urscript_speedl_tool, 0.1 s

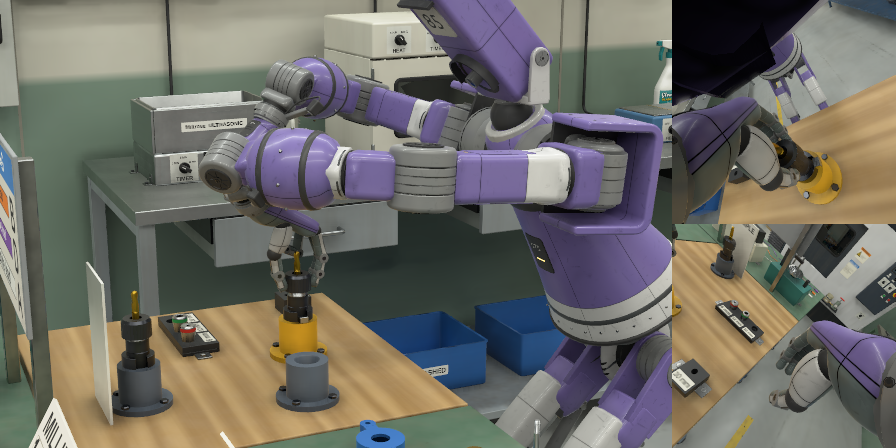R -161 454 1953, 0 100 0, -80 0 -60, 31, tips 15 24 124, 24 70 125, 7 70 125, -10 40 66. L -66 515 1647, 0 100 1, -84 1 -55, 34, tips 15 -21 124, 24 -71 125, 6 -69 125, -10 -43 56. Base. Camera 636, 0 25 97, 100 1 0

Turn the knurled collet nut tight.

speedl(in_tool([0.000, 0.000, 0.000, 0.00, 0.00, 0.00]), a=5) # right
rq_move(173) # right
set_thumb([0.000, 0.000, 0.000]) # right
set_index([0.000, 0.000, 0.000]) # right
set_middle([0.000, 0.000, 0.000]) # right
set_ring([0.000, 0.000, 0.000]) # right
speedl(in_tool([0.000, 0.000, 0.000, -0.01, 0.00, -0.58]), a=5) # left
rq_move(201) # left
set_thumb([-0.005, 0.076, 0.010]) # left
set_index([0.005, -0.035, 0.005]) # left
set_middle([0.000, -0.030, 0.005]) # left
set_ring([0.000, 0.000, 0.000]) # left
set_base([0.000, 0.000, 0.00])
